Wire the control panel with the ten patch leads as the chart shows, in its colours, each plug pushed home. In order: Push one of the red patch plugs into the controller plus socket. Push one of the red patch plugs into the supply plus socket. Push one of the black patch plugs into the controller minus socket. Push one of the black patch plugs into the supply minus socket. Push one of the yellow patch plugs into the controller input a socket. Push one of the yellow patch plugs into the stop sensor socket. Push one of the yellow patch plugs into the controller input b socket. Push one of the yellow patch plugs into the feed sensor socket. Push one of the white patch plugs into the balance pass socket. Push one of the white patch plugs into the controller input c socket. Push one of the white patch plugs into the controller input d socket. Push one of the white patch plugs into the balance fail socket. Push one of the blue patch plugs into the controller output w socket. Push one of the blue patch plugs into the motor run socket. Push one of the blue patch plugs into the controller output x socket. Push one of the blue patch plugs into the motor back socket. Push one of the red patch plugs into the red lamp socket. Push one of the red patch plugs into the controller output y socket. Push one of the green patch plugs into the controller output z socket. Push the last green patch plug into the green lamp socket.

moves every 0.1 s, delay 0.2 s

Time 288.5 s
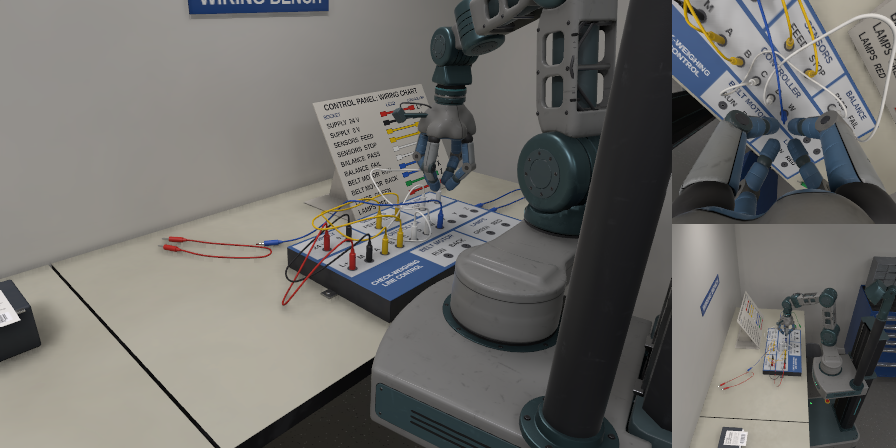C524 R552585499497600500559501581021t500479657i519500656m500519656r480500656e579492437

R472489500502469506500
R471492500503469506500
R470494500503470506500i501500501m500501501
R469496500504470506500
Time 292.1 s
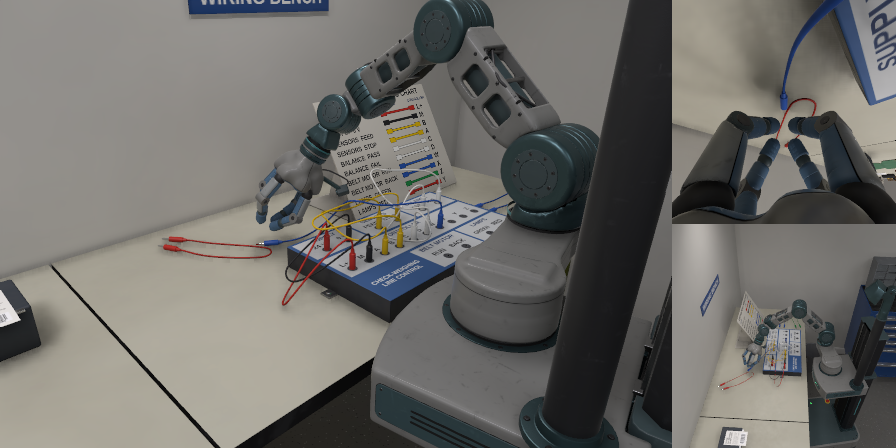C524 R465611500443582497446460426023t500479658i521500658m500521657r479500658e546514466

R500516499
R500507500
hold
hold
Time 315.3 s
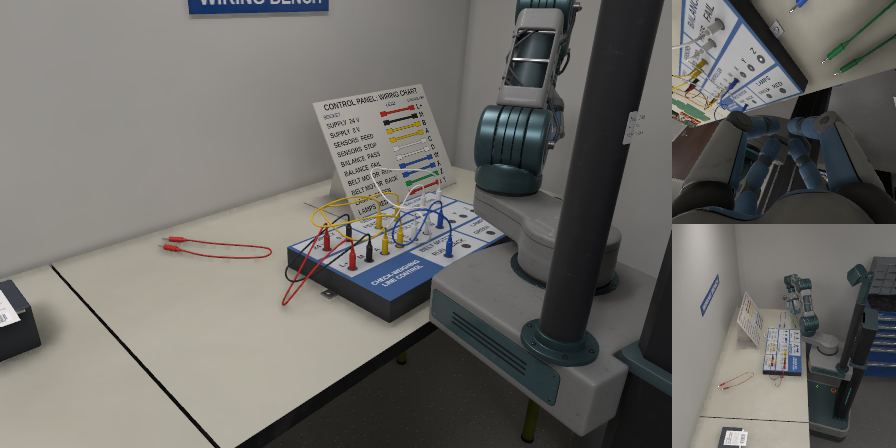C524 R605579526471574439575478438023t500479657i520500657m500521658r480500657e595507505

R490522528497526485500
R491525526499527486500
R492528524501527487500
R493530521502524489500
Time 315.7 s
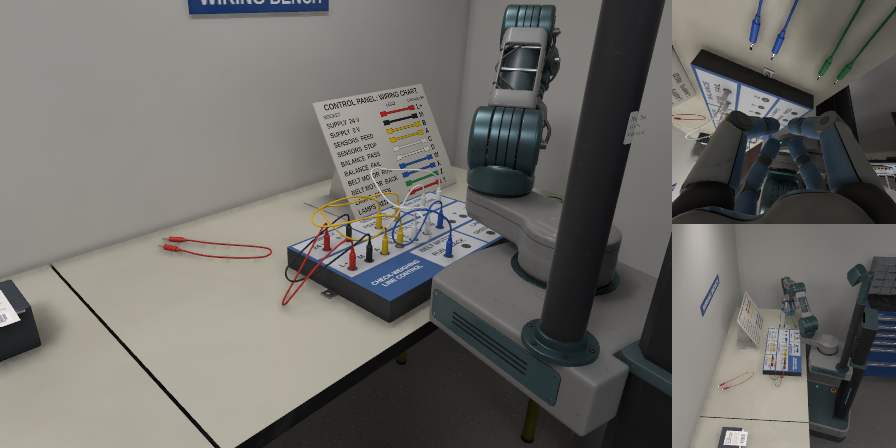C524 R600588538464577447540461417023t500479657i520500657m500521658r480500657e591519513

R495529515502518492500
R497523509502511495500
R499513504502505498500
R500505502
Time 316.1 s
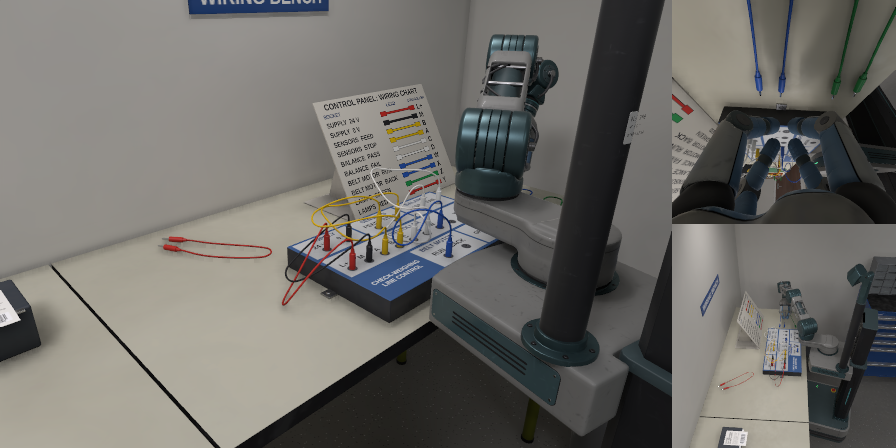C524 R598600545461582459511460409023t500479657i520500657m500521658r480500657e588532517

hold
hold
R501514500496500503500
R502528500492500507500
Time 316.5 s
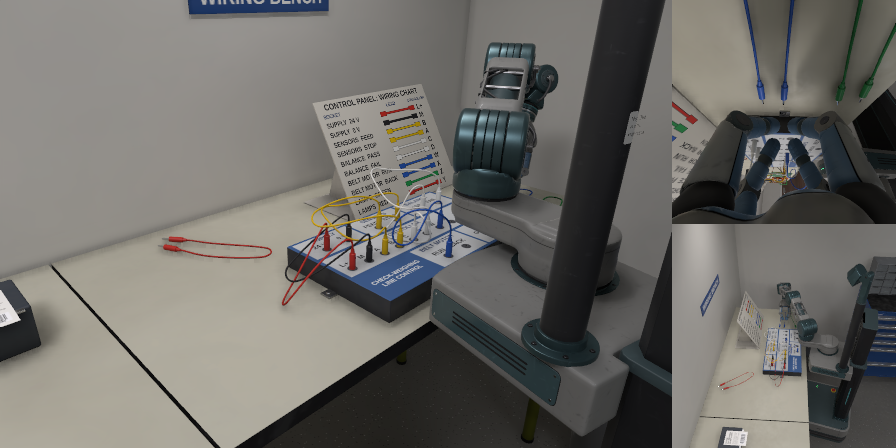C524 R598602546460583460509461408023t500479657i520500657m500521658r480500657e587533517

R502535501490499509500
R501532501492499508500
R500525500495500505500
R500516500
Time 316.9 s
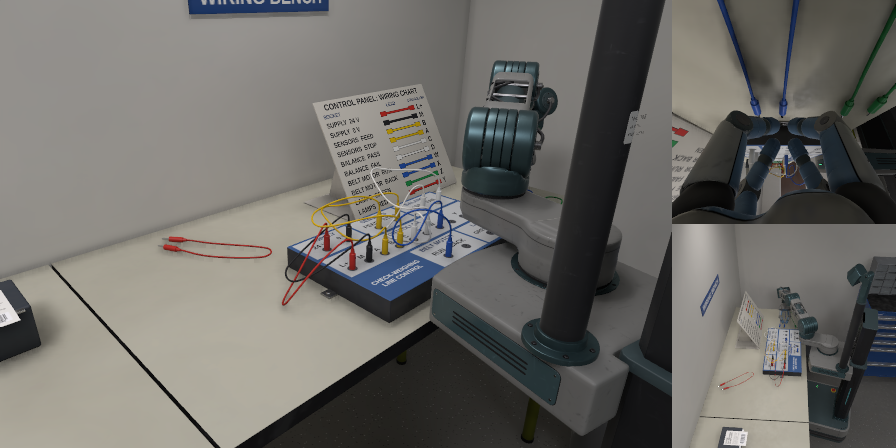C524 R598614546453572450515451414023t500479657i520500657m500521658r479500657e594546524

R500508500
hold
hold
Rt500498501i502500501m500495500r504500500
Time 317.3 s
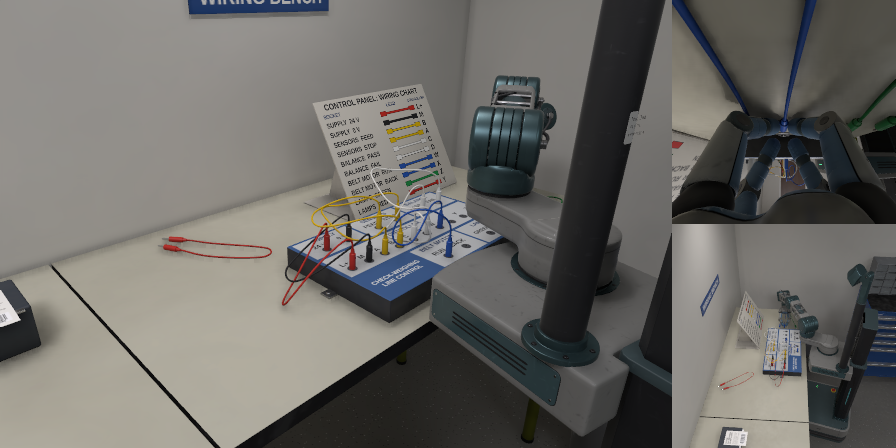C524 R598618546451571449516450415022t500480657i519500657m500521658r479500657e595550525

hold
Rm500495500r505500500
Rt500508496i486500493m500486492r514500492
Rt500518490i471500482m500473481r527500481
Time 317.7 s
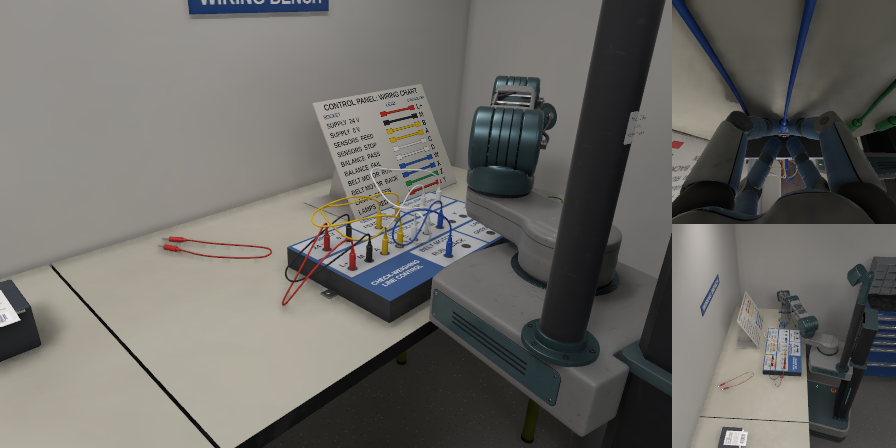C524 R598618546451571449516450415017t500480657i519500657m500517658r483500657e595550525

Rt500525484i462500472m500465471r535500472
Rt500519489i472500481m500476482r524500483
Rt500513493i479500487m500482488r517500489
Rt500507497i487500493m500490494r509500495
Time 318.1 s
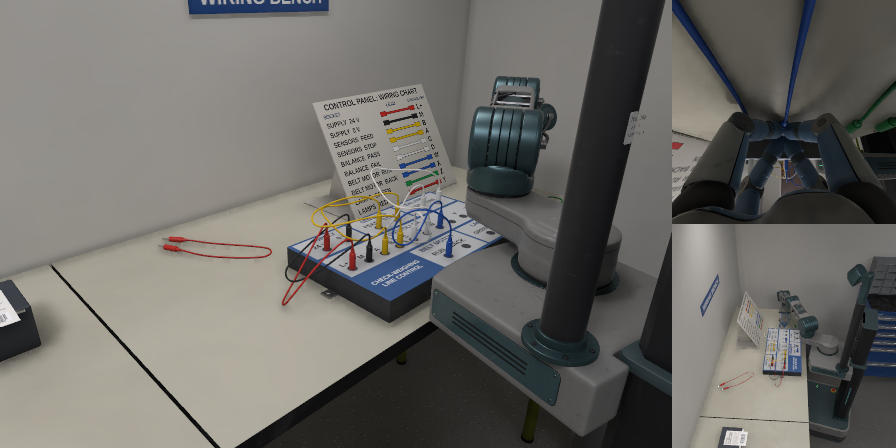C524 R598619546451571449516450415004t500485654i513500654m500509653r492500652e595551525

Rm500491494r509500495
Rm500490494
Rt500510495i483500490m500486491r514500492
R500499500t500513493i479500487m500482488r517500488
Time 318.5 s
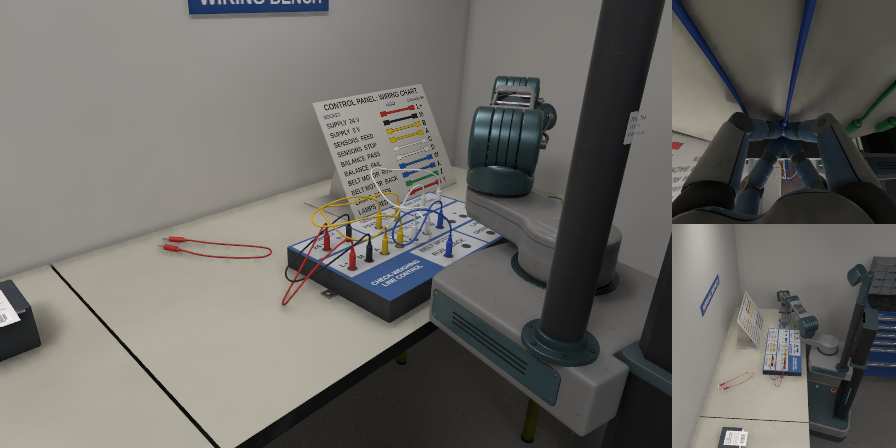C524 R598618546451571449516450415006t500485654i513500654m500510653r491500653e595550525

R500496500t500515491i475500483m500478484r521500485
R500492500t500510495i482500489m500485491r514500491
R500487500t500507497i487500493m500490494r509500495
R500484500
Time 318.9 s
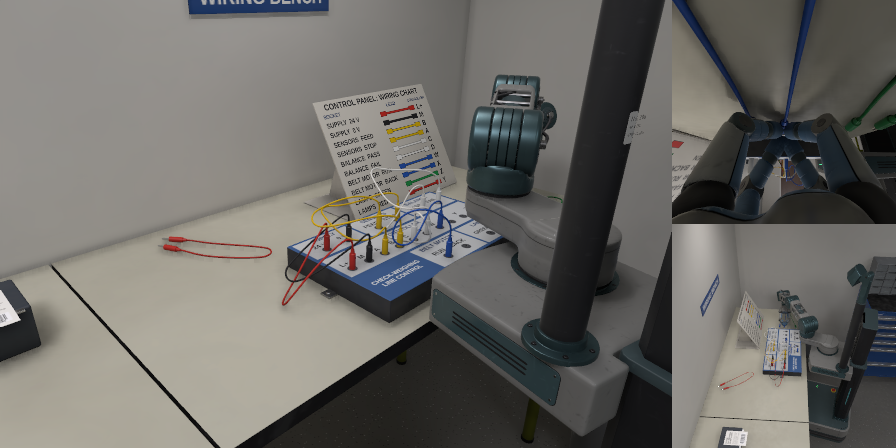C524 R598617546451571449516450415005t500485654i513500654m500509653r491500652e595549525

R500483500
R500486500
hold
hold
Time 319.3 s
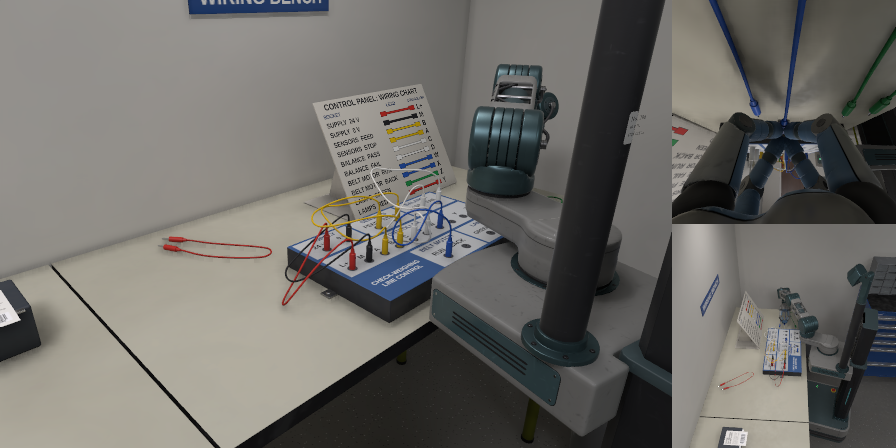C524 R598610546451571449516450415006t500485655i513500655m500510653r491500653e595543524

R500500500
hold
R502493497501499501500
R507481493502496502500e502483492
R514473486503491504500e505474487
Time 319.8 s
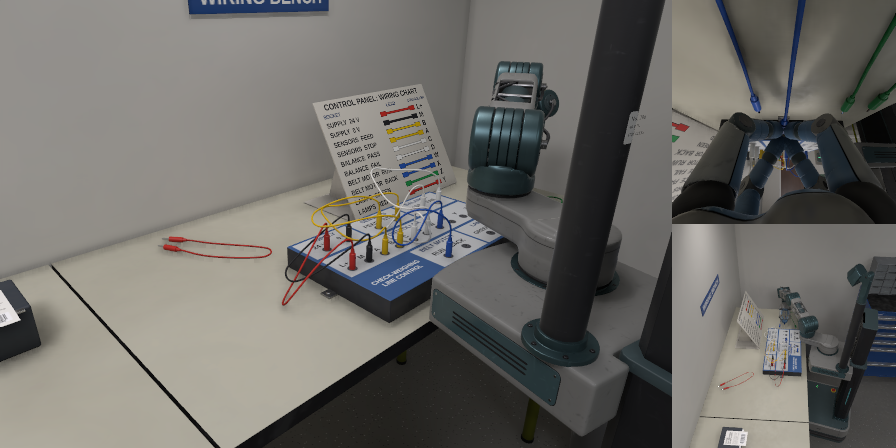C524 R598610546451571449516450415006t500485655i513500655m500510653r491500653e595542524

R522472478505485508500
R526476472508481511500t500509496i485500491m500487493r512500493
R527481468509480513500t500512494i481500488m500483490r515500490
R522485466510480514500t500514492i477500485m500480486r519500487
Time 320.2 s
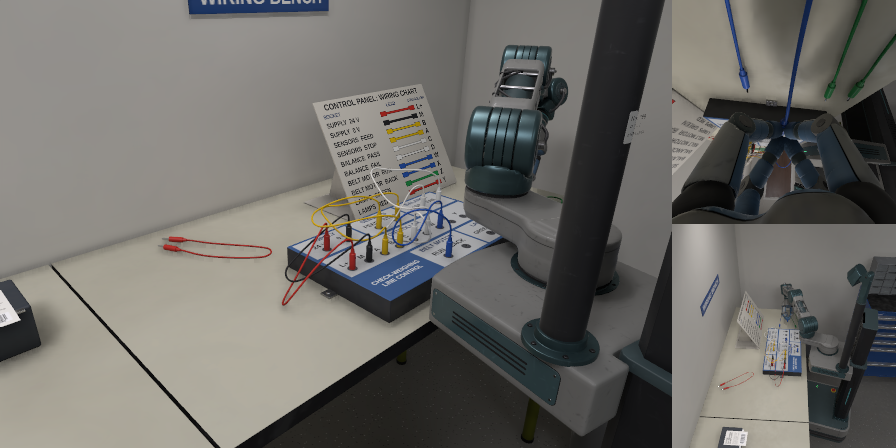C524 R605599538454570446534458416006t500485655i513500655m500510653r491500653e599529517

R519488466512479515500t500517489i473500481m500476482r523500483
R515491467513479516500t500519487i470500477m500473479r526500480
R510494467514480517500t500521486i467500474m500471476r528500477
R505497468515481517500r528500477
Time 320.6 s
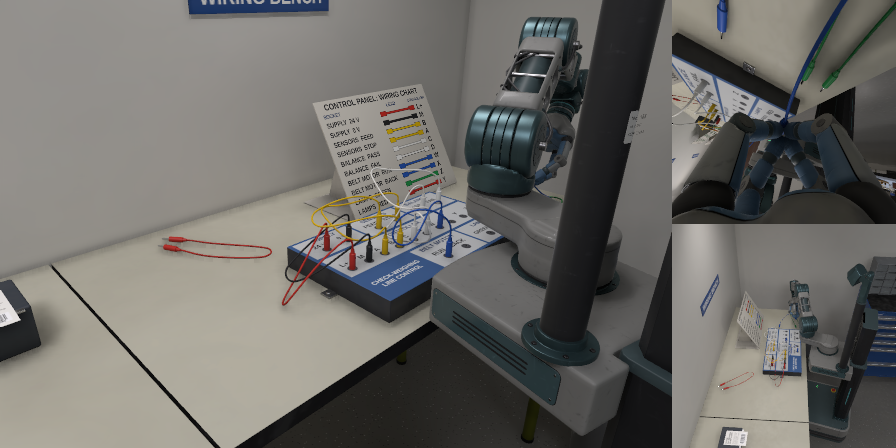C524 R615593524456570444565482426004t500486654i513500654m500509653r491500653e604517507

R500499469517482518500
R495500471518483518500
R490501473519484518500
R485502476521485517500
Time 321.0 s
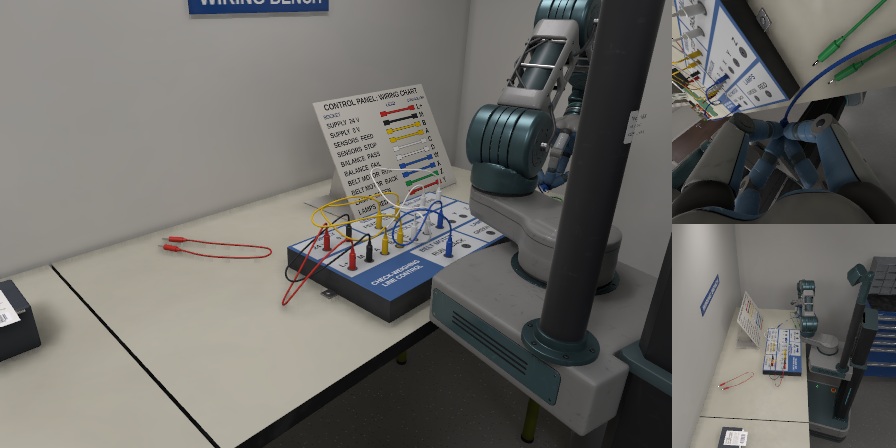C524 R616592510452571448583517447004t500486654i512500654m500509653r492500652e605508496

R481502479522486517500
R476502482523487516500
R473503486524489515500
R470502490524491515500
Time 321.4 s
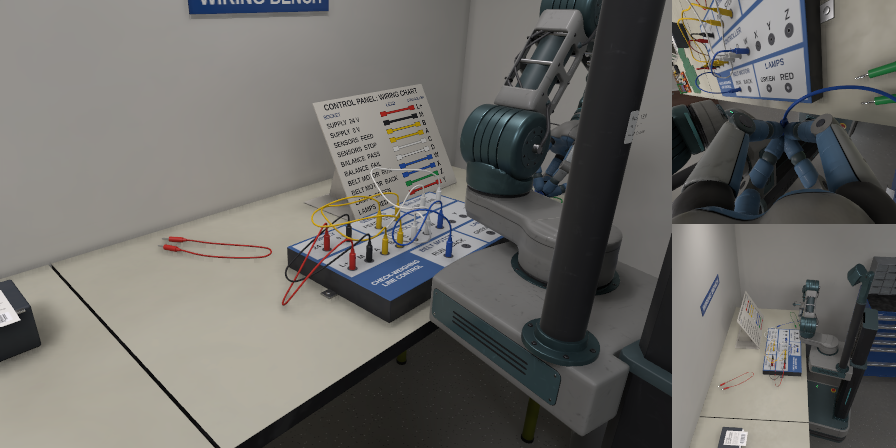C524 R608593501445573459583551478004t500486654i512500654m500509653r492500652e603503486

R468501493525492514500
R467501497526493512500e490497480
R466500500526494511500
R465499503527495510500
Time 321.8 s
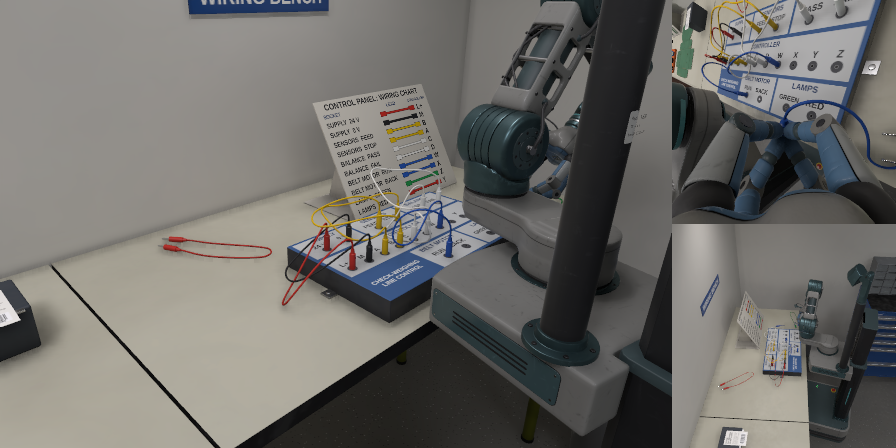C524 R595594497434572478571569512004t500486654i512500654m500509653r492500652e599500477

R466499507527497509500
R466500510528498508500
R466502513528499507500
R472507513524501505500
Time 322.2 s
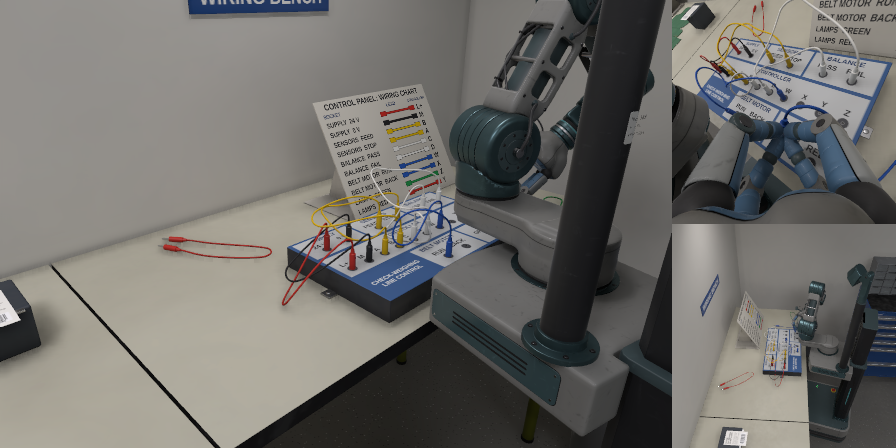C524 R579593500426567501560566545004t500486654i512500654m500509653r492500652e595498470

R481515510518502503500
R489518506510501501500
R496516503504500500500
R499511501
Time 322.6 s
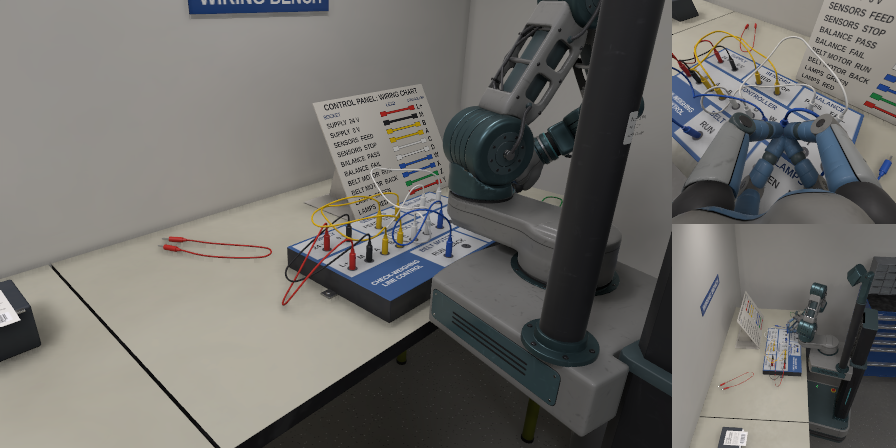C524 R568597505422558522557552564004t500486654i512500654m500509653r492500652e597502468

R501506500t500520488i470500477m500473479r526500480
Rt500515492i476500484m500480486r519500487
Rt500509495i484500490m500487492r512500493
Rt500507497i487500493m500490494r509500495
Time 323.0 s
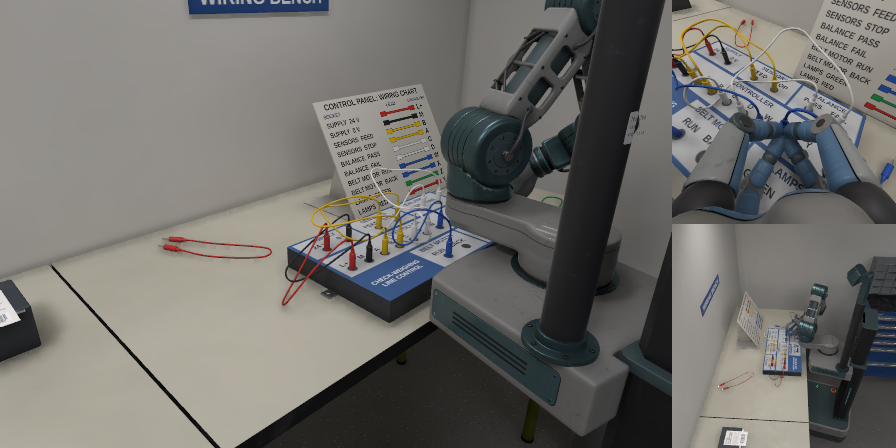C524 R568601506422558523556551565004t500486654i512500654m500509653r492500652e599503469

hold
Ri486500492r510500494
hold
R500502500
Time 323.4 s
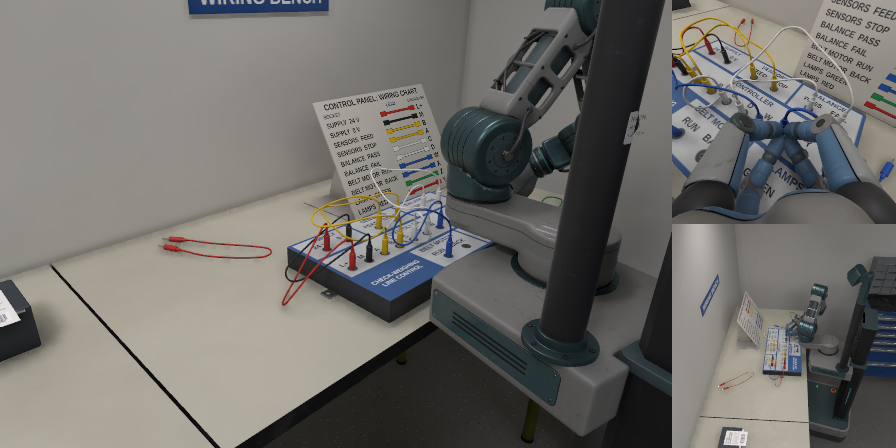C524 R568601506422558523557551565005t500485655i513500655m500510653r491500653e599503469

R500505500500501501500
R500507500
R500508499
R500506499
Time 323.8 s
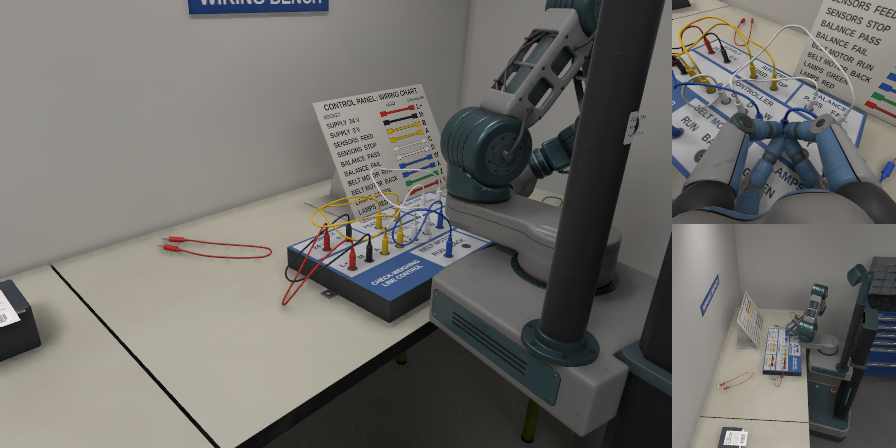C524 R568603506421557524557551565005t500485655i513500655m500510653r491500653e601505470

R500503500
hold
hold
hold
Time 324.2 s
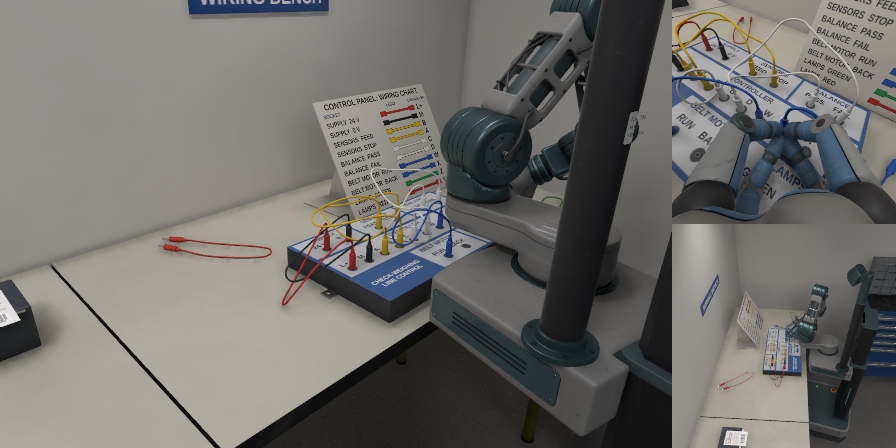C524 R568605506421557524557551565005t500485655i513500655m500510653r491500653e602506470

R501501499498501499500
R502502498496502497500
R501503498496502496500
R500504499497501496500
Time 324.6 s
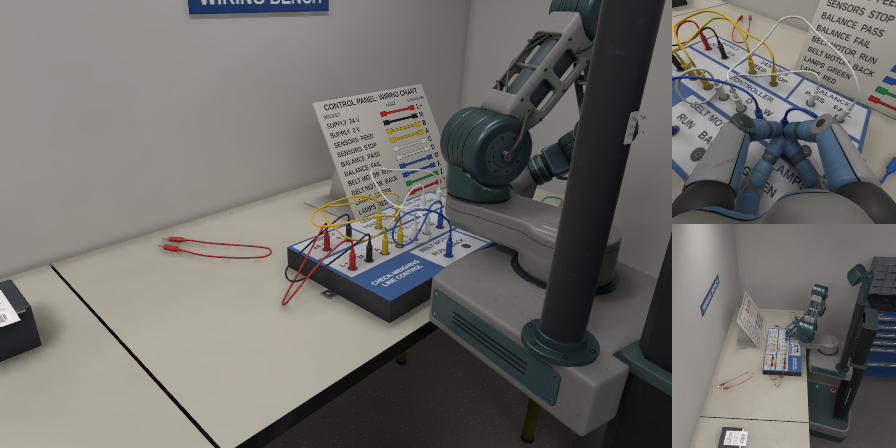C524 R569605506423559523559552562005t500485655i513500655m500510653r491500653e601505470

R500505500498500496500t500510495i483500490m500486492r513500492
R499505500498500495500t500513493i479500487m500482489r517500489
Rt500515491i475500483m500478485r520500486
R500501500t500515492i476500485m500480487r519500488
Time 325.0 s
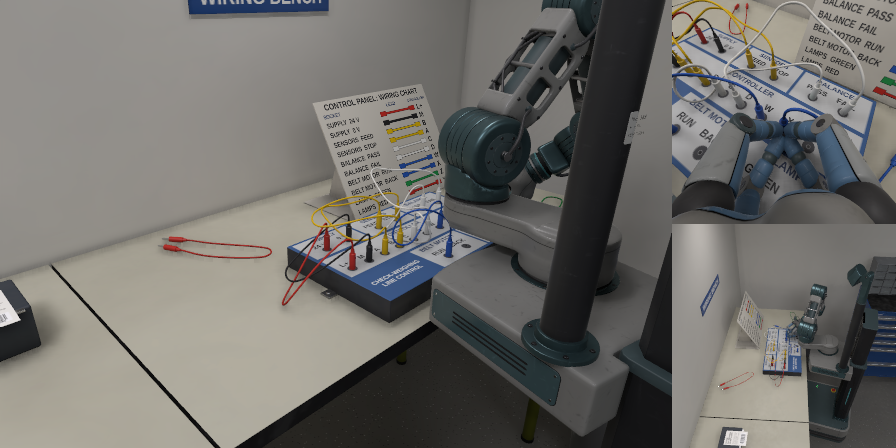C524 R569607505427564522562550560005t500485655i513500655m500510653r491500653e597503469

Rt500515491i475500483m500479485r520500486
Rt500518489i472500480m500475482r523500483
Rt500522486i467500474m500470477r528500478
Rt500523485i465500472m500469475r530500476
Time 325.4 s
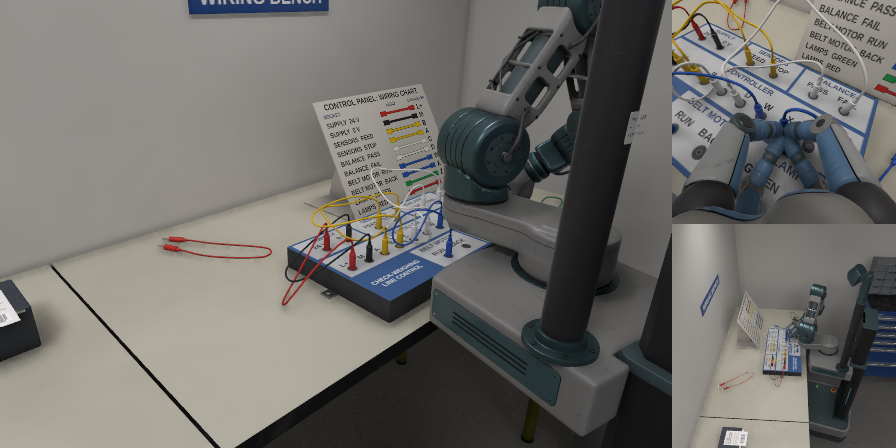C524 R569607505427565522563550560005t500485655i513500655m500509653r492500653e596503469

R500500500i466500473m500470476r529500477
Rt500517490i474500482m500478484r521500485
Rt500502498i493500495m500498497r501500498
R500497500t500492502i508500501m500513503r487500504
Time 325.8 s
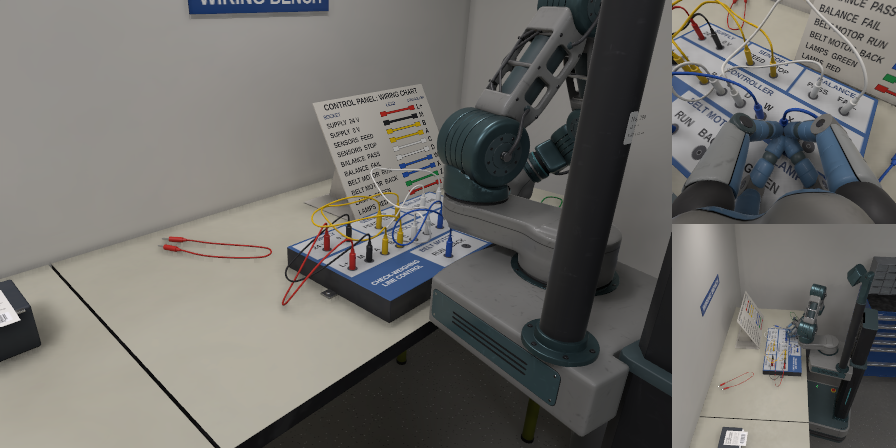C524 R569607505427565522563550560004t500486655i513500655m500509653r492500653e596503469

R499494500499500497500t500490503i511500503m500514504r485500505
R495490500495500485500t500490503i513500503
R491489501491500472500t500496501e420473473
R488489502489500464500i505500501e412478462
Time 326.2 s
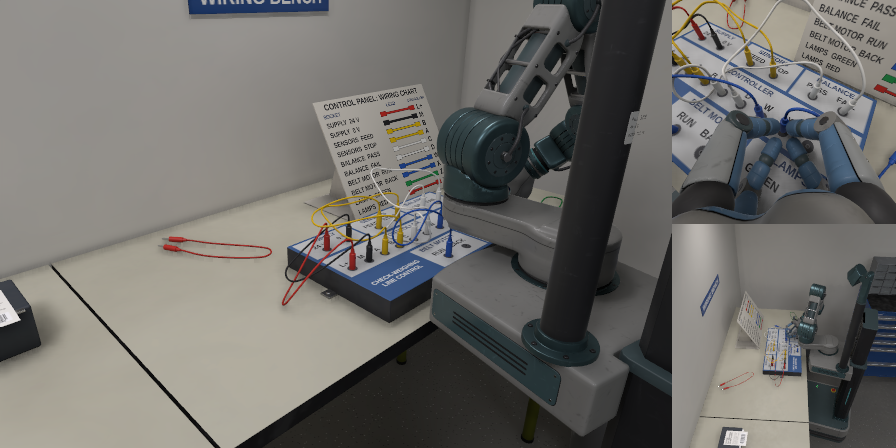C524 R568605505434572519567546558025t500477657i522500657m500521657r479500657e588499467

R489490502489500463500t500504500i498500501m500498501r502500500e427486459
R491493504490500463500t500506497i490500496m500491496r510500495
R490495504491500465500t500504500i496500500m500496500r505500500
R492496503494500477500t500504500i496500500m500496500r504500500
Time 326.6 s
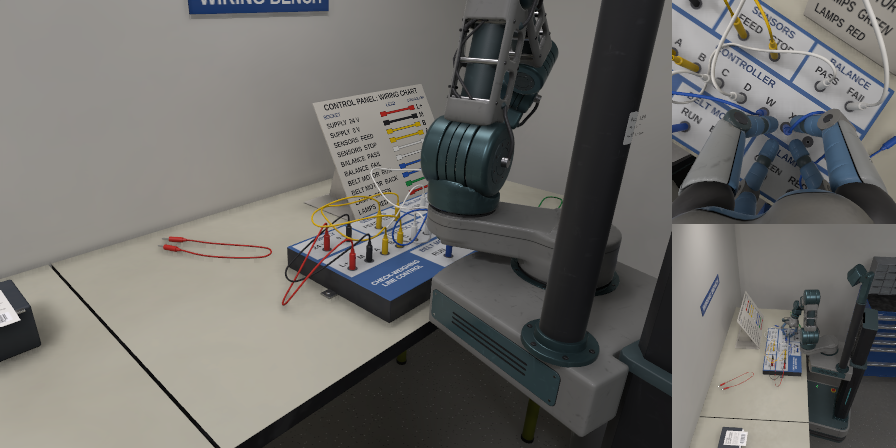C524 R565602506480598505583515553023t500479657i522500657m500521657r479500657e557492452

Rt500501502i499500502
R501500501t500503501i497500501m500497501r503500501
Rt500504500i496500500m500496500r504500500
Rt500505500i495500500m500496500r504500500
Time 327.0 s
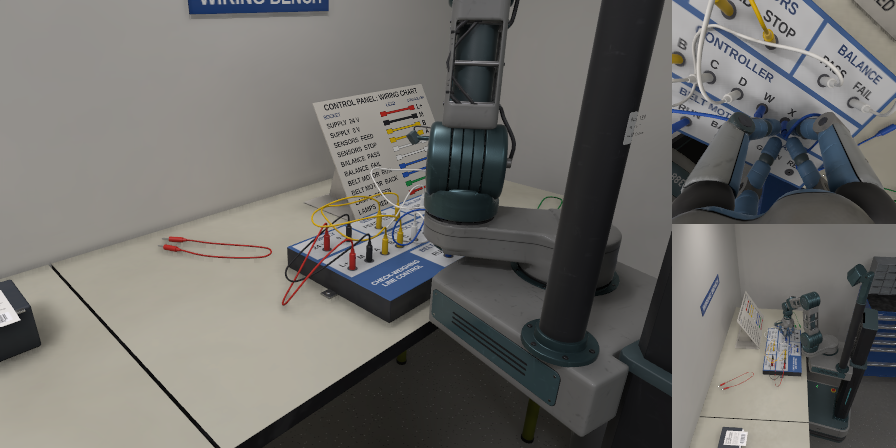C524 R564601506499600500585501553016t500482658i517500657m500517657r483500657e552492450

Rt500505500i495500500m500495500r505500500
Rt500505500i501500500m500495500r504500500
Rt500499500m500495500r504500500
Rt500503499i497500499m500497499r502500499
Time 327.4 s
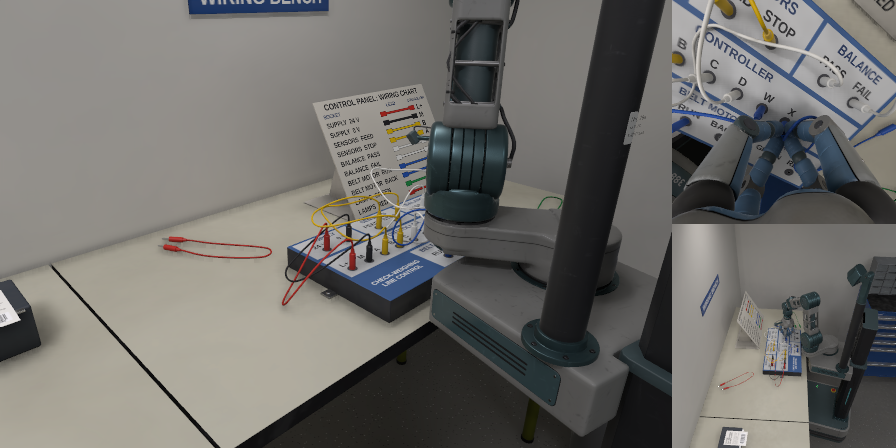C524 R564601506500600500585500553007t500487658i514500658m500513658r488500658e552492450

Rt500507496i489500496m500491495r508500495
R500503500
R500505500t500507497i491500496
R500507500
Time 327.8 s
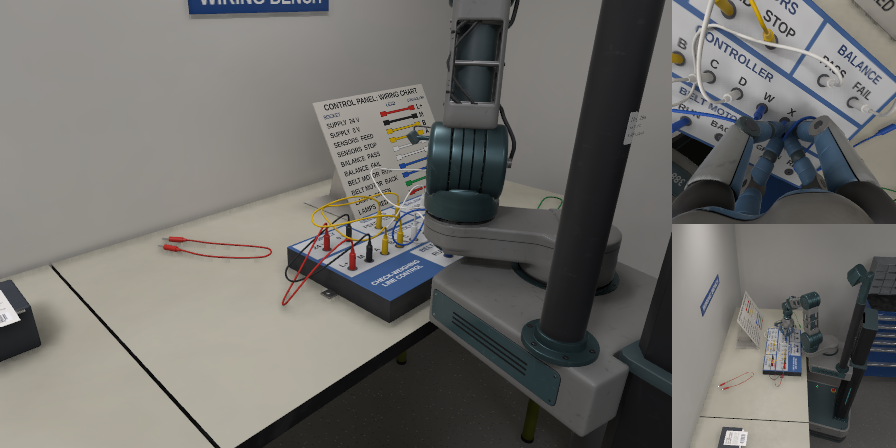C524 R564601506500600500585500553004t500488657i513500657m500511657r490500656e552492450

R500509500
R500510499
R500510499
R499507499
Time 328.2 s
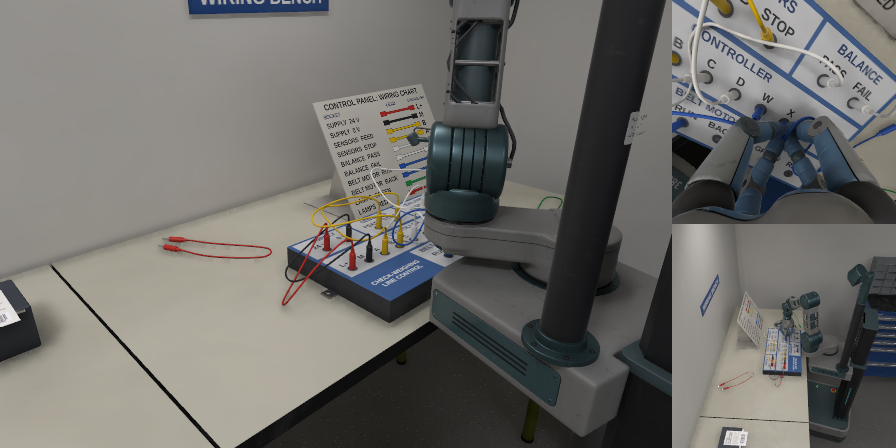C524 R564603507500600500585500553004t500488658i512500657m500511657r490500656e553492452

R499507499
hold
hold
R499504499t500505498i493500497m500493497r506500498
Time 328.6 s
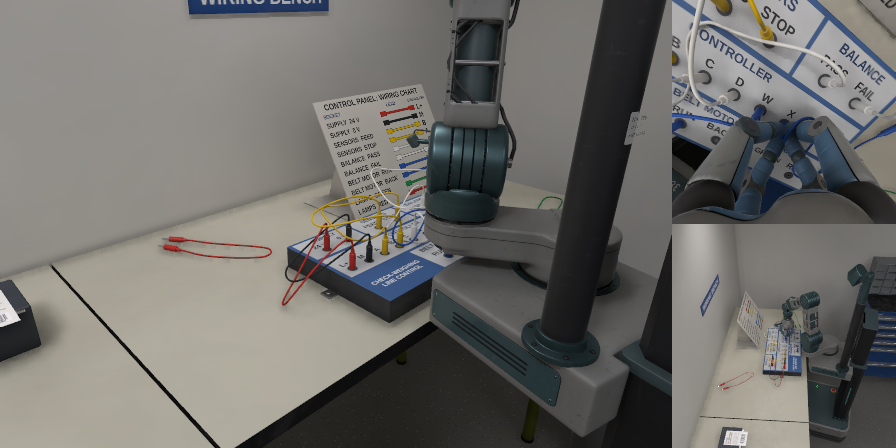C524 R564603507500600500585500553004t500488658i512500657m500511657r490500656e553492452

R499501499t500500498i498500498m500499498r500500499
R499500499t500493500i507500500m500508500r491500501
Rt500491500i509500500m500510500r489500501
Rt500491501i510500501m500511501r489500502
Rt500495501i508500501m500506501r494500501
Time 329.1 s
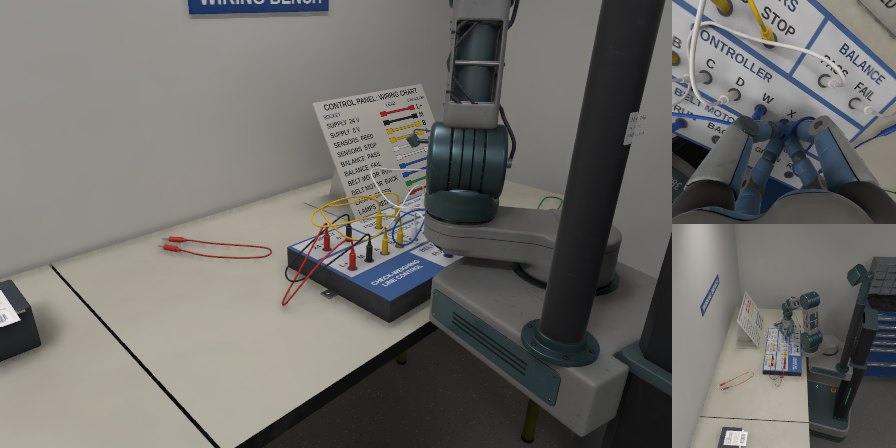C524 R564603506500600500585500553011t500484657i515500657m500514657r486500656e552492451

Rt500498500i506500501m500502500r498500500
Rt500497500i506500501m500501500r498500500
R500496500
R500492500t500497500i504500500
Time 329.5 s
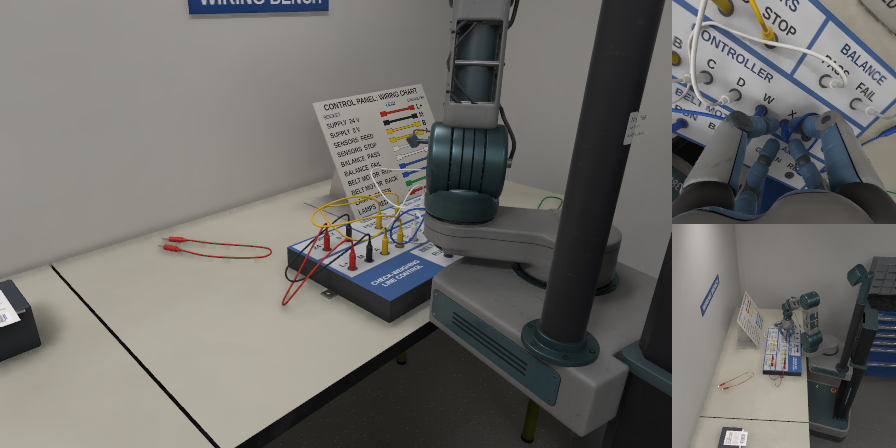C524 R564603506500600500585500553025t500478657i523500657m500522658r478500658e552492451

R500486500i502500500
R500481501
R500474500t500501500i500500499
R501469500500499500500t500504500i496500500m500498500r502500500
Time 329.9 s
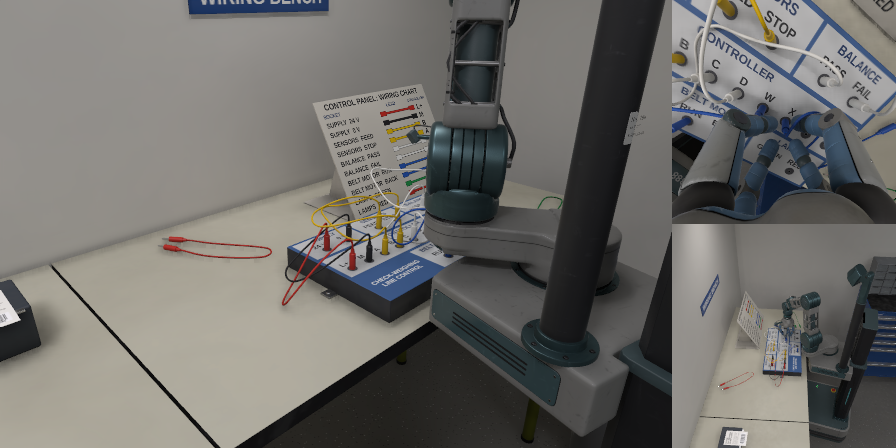C524 R564598506500600500585500553029t500475657i526500658m500523658r477500658e552492448

R503469502501495500500t500505498i492500497m500491496r509500496
R505471505502490501500t500503500i496500500m500498499r502500499
R508472511504482501500t500504498i494500497m500492496r508500496
R511473516506475501500t500510496i486500493m500486493r515500493
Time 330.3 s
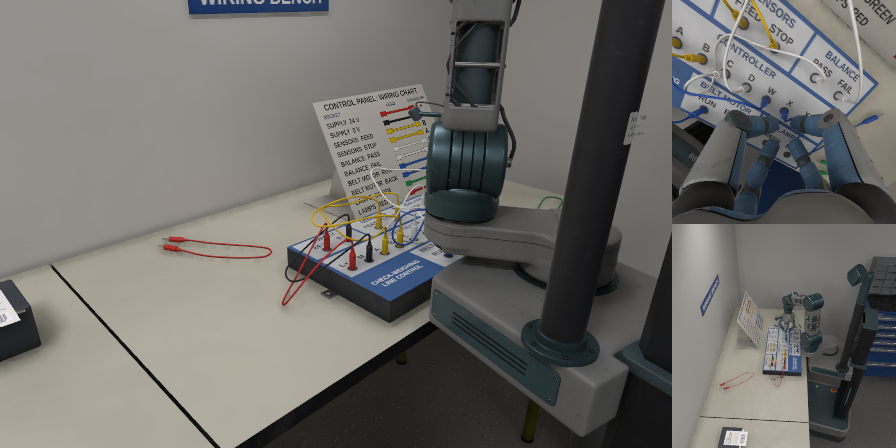C524 R564585507499600502582500557021t500479656i522500656m500519656r481500656e550491441

R514482522508471501500t500501500i498500500m500499500r501500500
R516492527509470501500t500503499i494500498m500496498r505500498
R516500529509470500500t500493504i507500505m500510505r490500505
R515503529509470499500t500495502
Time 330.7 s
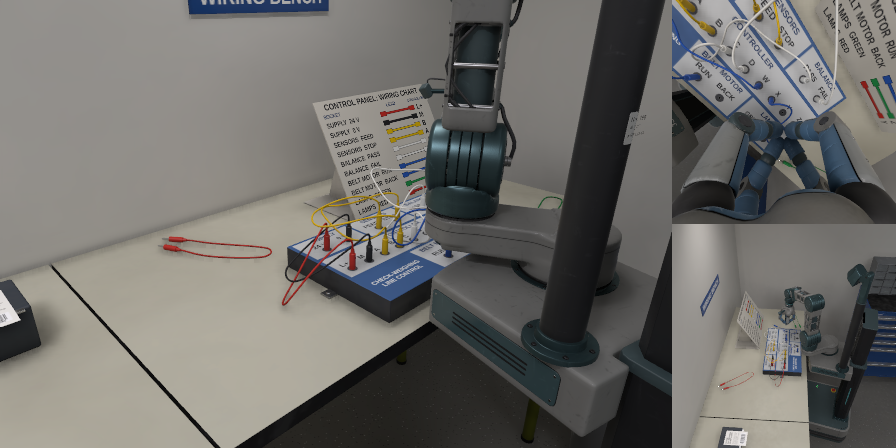C524 R569576515496599511555493583009t500484655i515500654m500512654r487500654e552491443

R514504527510470498500
R514504526511470497500
R514505526512470496500r499500500
R513506526512470496500i501500500
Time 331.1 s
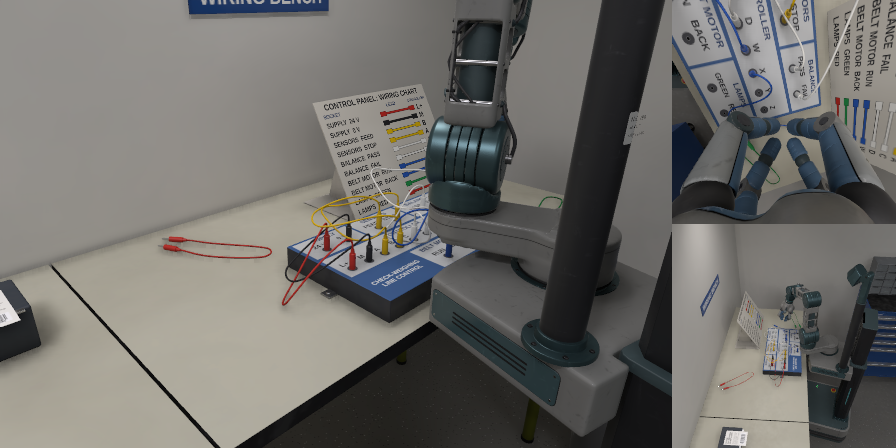C524 R576577527490597521513480597022t500479657i520500657m500520657r480500658e556491452

R512506526512470495500
R511507526513471494500
R510510527513471493500
R509513527513472492500
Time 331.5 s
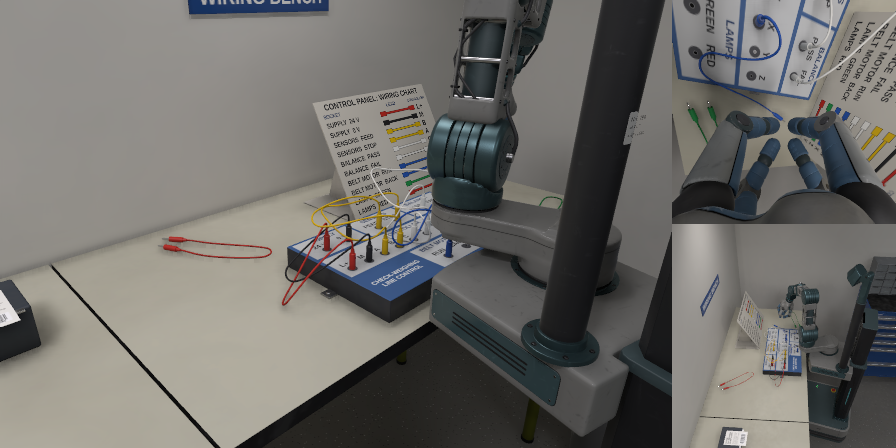C524 R581580539485594532469465588023t500479657i521500657m500521658r479500657e563492460

R507516527513473491500
R505519526514473490500
R503525522514474490500
R503532516514476490500
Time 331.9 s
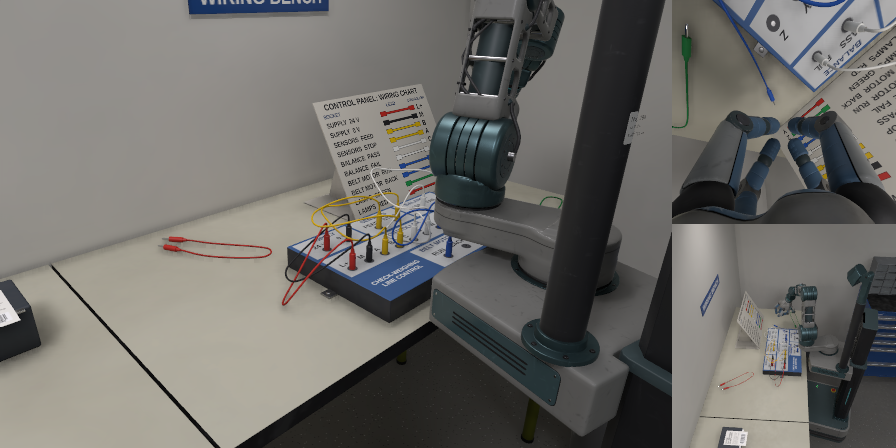C524 R584585551480589542432457559023t500479657i521500657m500521658r479500657e570495470

R502533507511482492500e513518510
R500529501507489495500e509519506
R499518498503495497500
R500508499
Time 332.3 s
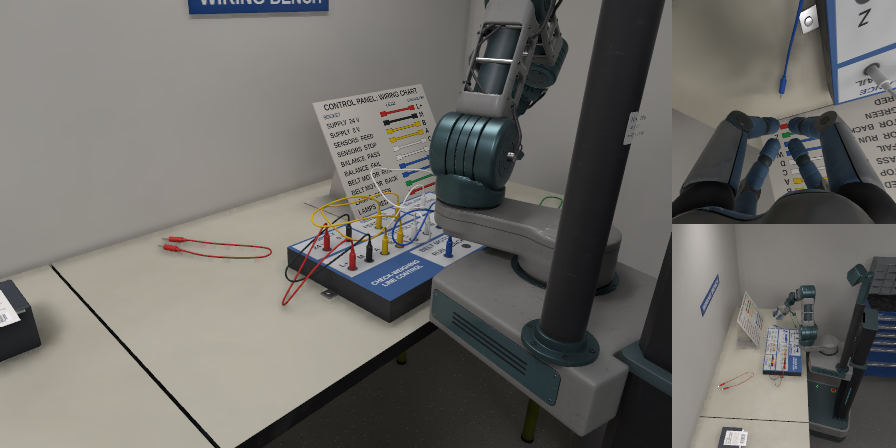C524 R586598557476583550413459527023t500479657i521500657m500521658r479500657e576502475

hold
hold
hold
hold
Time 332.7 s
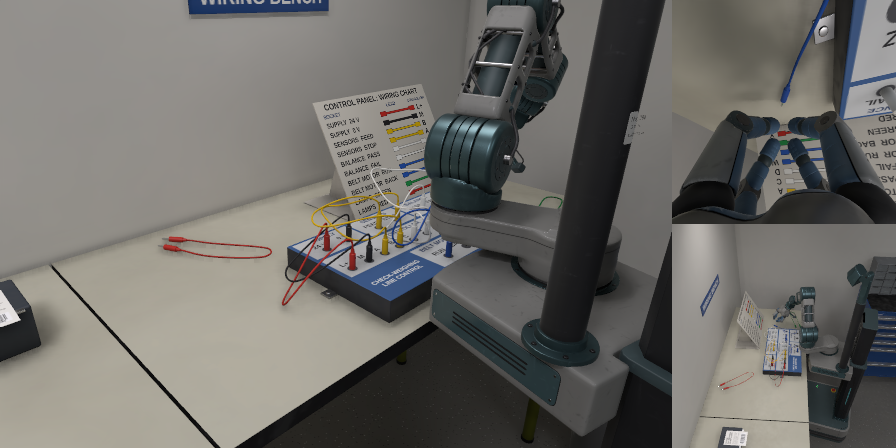C524 R585602557477583551411460524023t500479657i521500657m500521658r479500657e576502476

R497514504498506499500
R495528507497512499500
R495534506496515499500
R498532502496514498500
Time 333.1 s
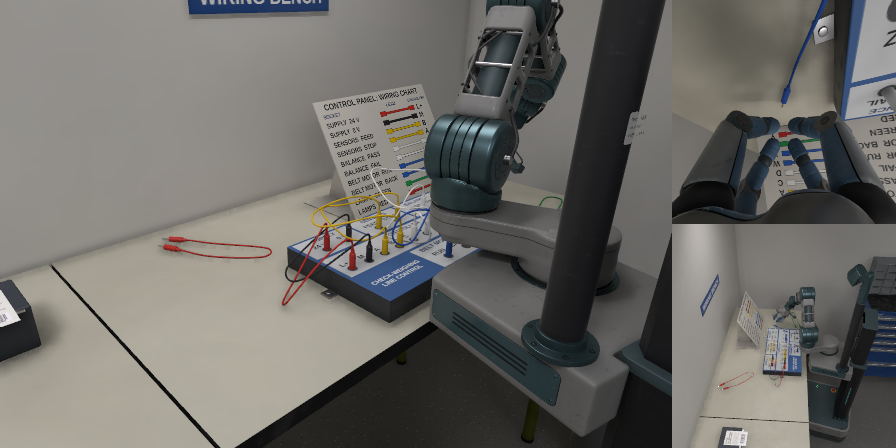C524 R585605558480584550413461530023t500479657i521500657m500521658r479500657e575504478

R498525500497509498500
R499517500
R500508500500501500500
hold
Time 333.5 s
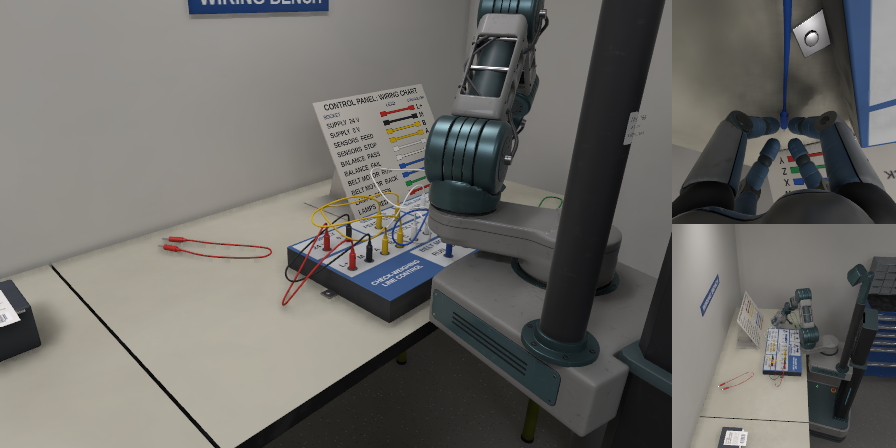C524 R584618559489587549418465545023t500479657i521500657m500521658r479500657e574508483

Rt500499501
Ri502500501
Rt500503501i497500501m500495500r505500500
Rt500504501i496500501
hold
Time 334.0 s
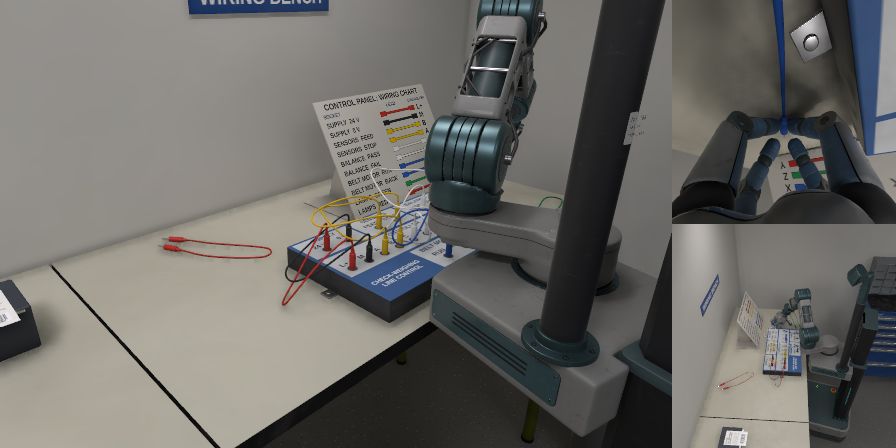C524 R584618559490586549418464545022t500480657i520500657m500521658r479500657e574508483

Rt500510495i484500492m500484492r515500492
Rt500520488i470500481m500470481r529500482
R500502500t500529480i459500468m500461469r538500470
Rt500525483i463500471m500466473r533500474
